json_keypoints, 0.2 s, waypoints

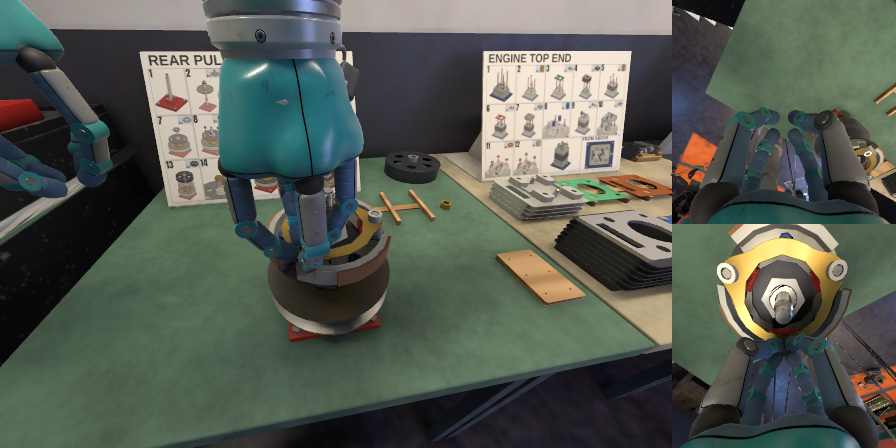R 301 -9 141, -1 0 -100, -98 -22 1, 8, tips 0 -10 123, 11 0 123, 0 11 123, -11 0 123. L 371 181 188, -1 -1 -100, 99 -13 0, 18, tips 0 15 123, 15 0 123, 0 -16 124, -15 0 123. Base. Head -9 38. Camera 162 -14 270, 78 -13 -62, -16 -99 0
{"right": {"points": [301.6, -9.4, 261.4, 314.7, -6.0, 141.3, 287.0, -12.1, 141.4], "thumb": [0.0, -10.5, 122.6], "index": [11.1, 0.0, 123.1], "middle": [0.0, 11.3, 122.8], "ring": [-10.9, 0.0, 123.0]}, "left": {"points": [371.8, 181.9, 307.6, 390.0, 178.4, 187.6, 352.2, 183.6, 187.7], "thumb": [0.0, 15.5, 123.3], "index": [15.1, 0.0, 123.0], "middle": [0.0, -16.0, 123.7], "ring": [-15.4, 0.0, 122.7]}, "base": [0.0, 0.0, 0.000], "head": [-0.163, 0.664]}

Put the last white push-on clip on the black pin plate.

{"right": {"points": [301.5, -9.3, 261.1, 310.5, -6.8, 141.1, 291.0, -11.1, 141.2], "thumb": [0.0, -5.6, 119.8], "index": [4.1, -0.5, 119.9], "middle": [0.0, 3.8, 119.3], "ring": [-4.4, -0.5, 119.9]}, "left": {"points": [371.8, 181.9, 307.6, 390.0, 178.4, 187.5, 352.4, 183.6, 187.7], "thumb": [0.0, 14.8, 123.3], "index": [14.8, 0.0, 123.8], "middle": [0.0, -16.1, 123.7], "ring": [-15.8, 0.0, 122.4]}, "base": [-0.1, 0.0, 0.000]}
